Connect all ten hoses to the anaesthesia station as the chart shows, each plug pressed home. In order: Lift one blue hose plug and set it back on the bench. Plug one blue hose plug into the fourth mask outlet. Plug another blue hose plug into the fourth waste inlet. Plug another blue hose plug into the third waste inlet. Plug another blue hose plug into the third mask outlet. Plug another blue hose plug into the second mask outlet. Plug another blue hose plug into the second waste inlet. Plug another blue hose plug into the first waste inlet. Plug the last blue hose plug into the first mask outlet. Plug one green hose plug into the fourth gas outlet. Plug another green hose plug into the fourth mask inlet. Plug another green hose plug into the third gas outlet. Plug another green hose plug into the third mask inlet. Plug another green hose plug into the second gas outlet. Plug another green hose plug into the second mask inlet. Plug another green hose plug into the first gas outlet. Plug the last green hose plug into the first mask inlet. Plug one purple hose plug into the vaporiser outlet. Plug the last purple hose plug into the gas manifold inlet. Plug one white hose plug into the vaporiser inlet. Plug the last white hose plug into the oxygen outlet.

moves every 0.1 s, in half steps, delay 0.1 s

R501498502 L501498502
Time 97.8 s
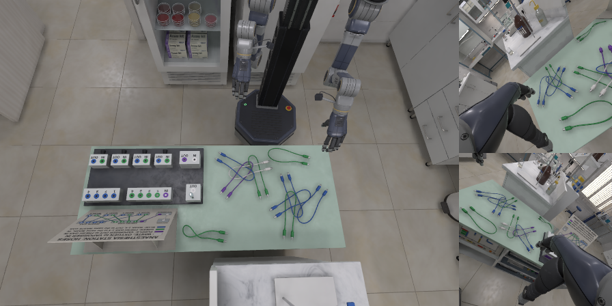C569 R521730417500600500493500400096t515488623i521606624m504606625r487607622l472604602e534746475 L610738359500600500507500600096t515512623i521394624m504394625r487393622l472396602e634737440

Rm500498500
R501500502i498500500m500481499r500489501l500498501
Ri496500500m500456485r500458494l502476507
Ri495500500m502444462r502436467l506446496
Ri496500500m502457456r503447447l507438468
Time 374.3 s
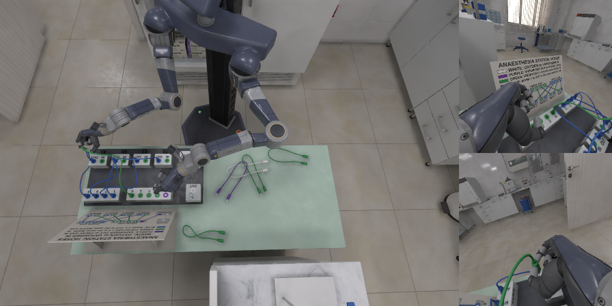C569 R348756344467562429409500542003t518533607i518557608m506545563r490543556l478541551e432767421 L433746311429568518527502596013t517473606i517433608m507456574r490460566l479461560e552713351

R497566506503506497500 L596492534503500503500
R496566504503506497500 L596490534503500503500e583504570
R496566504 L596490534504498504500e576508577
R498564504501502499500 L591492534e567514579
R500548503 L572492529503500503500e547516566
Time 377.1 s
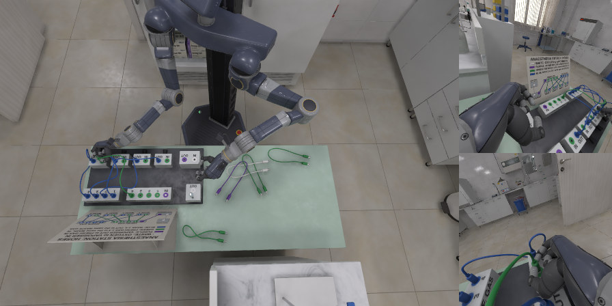C569 R347787345460560430412498548003t518533607i519557608m506545563r490543556l478541551e431776433 L472743323426565519525500597013t517473606i517433608m507456574r490460566l479461560e584717380

R500504503522502488500t499510495i502487491
R501508504520502490500t499509496i502488492
Ri502489493 L500498503
R498504504503500497500t501510495i500491495
hold
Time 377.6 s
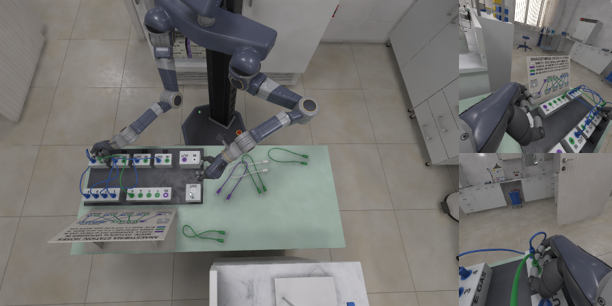C569 R347788345466573440412498548003t518533607i521556608m506545562r490543556l478542551e431772427 L472743323426565519525500597013t517473606i517433608m507456574r490460566l479461560e584717380

Rt501509496i498492496
hold
hold
R500500500t500510494i500490494m500500501l501499501
Rt501516491i502485490
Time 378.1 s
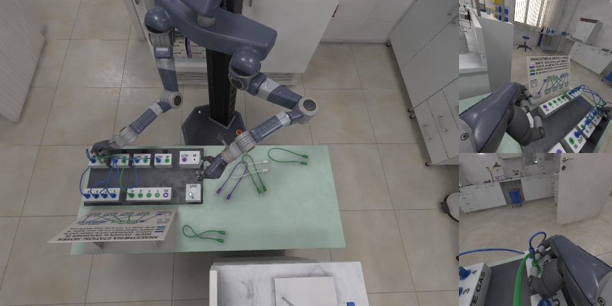C569 R347789345466573441412498548003t518533607i520557609m506545562r490543556l478542551e431772427 L472743323426565519525500597013t517473606i517433608m507456574r490460566l479461560e584717380

R500508500t502519489i503482488
R501518501
R501524501
R501526501
R501526501
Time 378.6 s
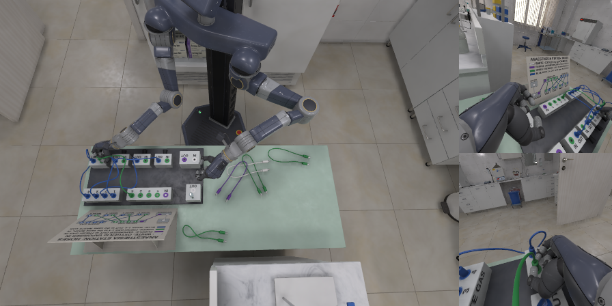C569 R347790345466573440412498548003t519533607i519557608m506545563r490543556l478541551e430772427 L472743324426564519525500597013t517473606i517433608m507456574r490460566l479461560e583717380

hold
R501512501
R501504501
hold
R501504501
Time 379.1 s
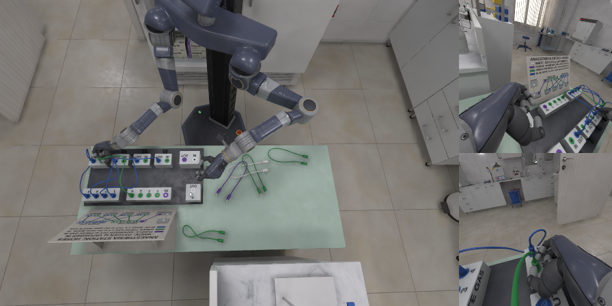C569 R347790345466573441412498548003t520533607i519557608m506545563r490543556l478541551e430772427 L472743323426565519525500597013t517473606i517433608m507456574r490460566l479461560e583717380

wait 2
R501502501t500517491i503484490
R501500501t499508497i501494495m500499504r500500503l501499503
Rt498498500i499505498m500500506r501497505l501498507
R501498501t498494500i499509499m500498508r500498505
R505488512t498493500i499510500r500499503l500499503
R509478519t498492500m500500502r500500502l500500502
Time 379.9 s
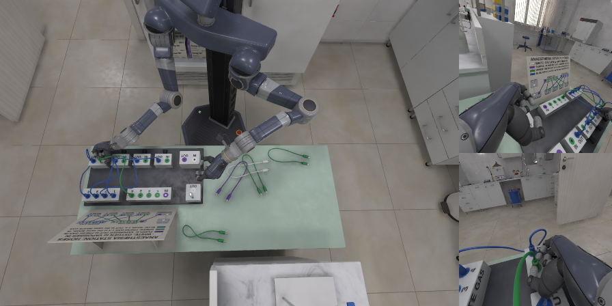C569 R348791345466573441412498548006t518532606i518561607m506544569r490540561l479539557e430772427 L472743323426565519525500597013t517473606i517433608m507456574r490460566l479461560e584717380

R508482515i500502500m500501503r500500502l500500502
Rt500499500m500501503r500500502
Ri500499500r500500502
Rr500500502
Rt500501500r500500502
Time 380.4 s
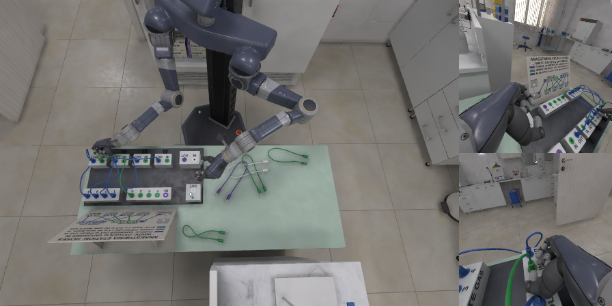C569 R349788348466573441412498548015t517526606i518567608m506544574r490541564l479539559e432773428 L472743323426565519525500597013t517473606i517433608m507456574r490460566l479461560e584717380

hold
R504486510500498500500i500499500 L506498503t500502500i500498500
R513466523501496499500t500504499i500496499m500500499r500500499l500500499 L516498499
R519446526504488499500t500501499i500499499m500499500r500499500l501500500e514498506 L527498497499500501500
R522428518509476498500t501504499i501496499m500500498r500500499l500500499 L536498497
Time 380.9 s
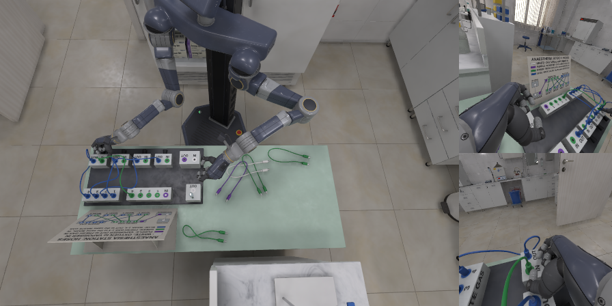C569 R351783350468574441411498546012t517528606i517565607m506544574r490540565l479539559e432774430 L474743323426565519525500597016t517475606i517431608m507456574r490460566l479461560e584718382

R521422508512468495500t500499500i500499500m500500501r500500501l500500501 L540498496
R520424501513466496500t500502500i500497500m500500499r500500499l500500499 L541500495
R516428496513466496500t500499501i500502501m500500501r500500501l500500501 L541500495
R516430496513464496500i500502501 L541498495e507510523
R517430495514464498500 L541498495
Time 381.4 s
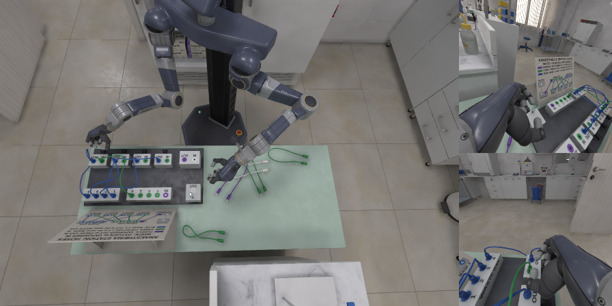C569 R357762351489581443401498517009t517529606i518564607m506543573r490540565l479539559e433769424 L486743321426564519525500597016t517475606i517431608m507456574r490460566l479461560e587724389

R517430495513464499500 L540498496
R516430496514464501500 L536498497
R516430496514466501500 L526498498
R516430494513466502500 L514498501
R516430494511464503500
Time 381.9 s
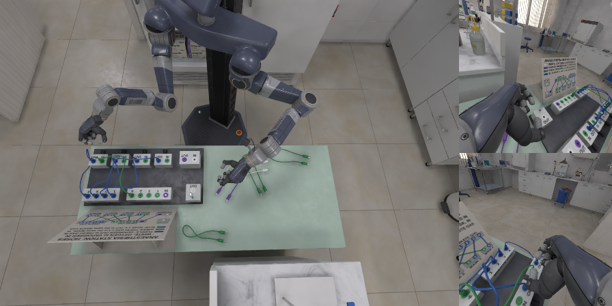C569 R363743349507588453402498483011t518529606i518566608m506543574r490540566l478539560e427758412 L495743319426564519525500597016t517475606i517431608m507456574r490460566l479461560e588726395

R516432496511464503500
R516430496513466505500
R517430495513466505500
R516430496513466505500
R517432495511464506500
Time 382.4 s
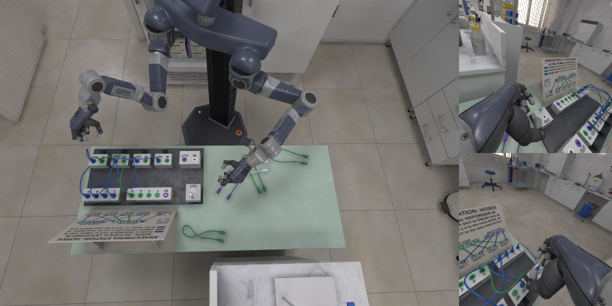C569 R368724347516594469413499451011t518529606i518566608m506543574r490540566l478539560e420742403 L496743319426564519525500597016t517475606i517431608m507456574r490460566l479461560e589727395

R519434494510464507500
R523438493508466509500
R529444493508466509500
R534452490509466510500
R537460487508466509500
